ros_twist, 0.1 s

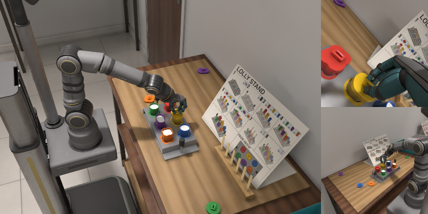R 457 -97 113, 1 0 -100, 100 1 1, 9, tips 13 27 105, 21 48 105, 6 49 105. Base. Camera 49 -1014 1046, 25 70 -67, 94 -34 0

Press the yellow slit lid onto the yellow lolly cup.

twist: {linear: {x: 0.000, y: 0.000, z: 0.000}, angular: {x: 0.00, y: 0.00, z: 0.00}}
gripper: {position: 0.000}
thumb: {thumb_x: 0.000, thumb_y: 0.000, thumb_z: 0.000}
index: {index_x: 0.000, index_y: 0.000, index_z: 0.000}
middle: {middle_x: 0.000, middle_y: 0.000, middle_z: 0.000}
cmd_vel: {linear: {x: 0.000, y: 0.000}, angular: {z: 0.00}}
